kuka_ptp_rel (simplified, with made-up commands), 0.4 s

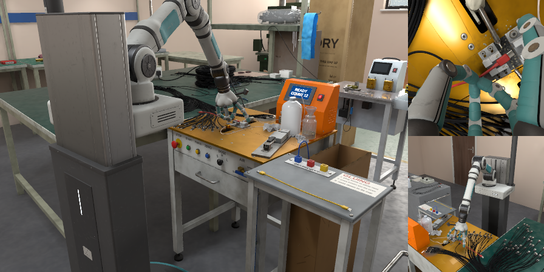R joints -13 53 87 -15 28 -147, 709 119 800, 26 -6 -96, -96 13 -26, 0, tips 0 -7 136, 89 -29 145, 5 7 135, -6 5 136, -90 -29 145. Torso joints 674. Base. Camera -571 -832 1277, 71 62 -33, 66 -75 -1

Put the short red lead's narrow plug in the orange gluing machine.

PTP_REL {A1 -0.16, A2 0.85, A3 -1.31, A4 0.14, A5 0.46, A6 -0.03}
GRIP(0.6)
